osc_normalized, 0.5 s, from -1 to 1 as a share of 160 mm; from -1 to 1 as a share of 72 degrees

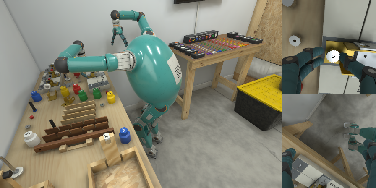R 356 -202 1061, 0 1 -100, -100 1 0, 126, tips 0 -75 146, 12 74 147, -12 74 147. L 471 154 919, -1 -1 -100, -66 -75 1, 29, tips 0 27 147, 12 -19 147, -12 -18 147. Base. Camera -388 948 1443, 36 -73 -57, -92 -40 -7

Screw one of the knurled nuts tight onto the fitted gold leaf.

[0.000, 0.000, 0.000, 0.000, 0.000, 0.000, -1.00, 0.000, 0.000, 0.000, 0.000, 0.000, 0.000, 0.000, 0.000, 0.000, -0.030, -0.215, 0.001, -0.003, -0.003, -0.216, 0.77, 0.000, 0.001, -0.005, 0.000, 0.000, 0.000, 0.000, -0.010, 0.002, -0.001, 0.003, 0.001]
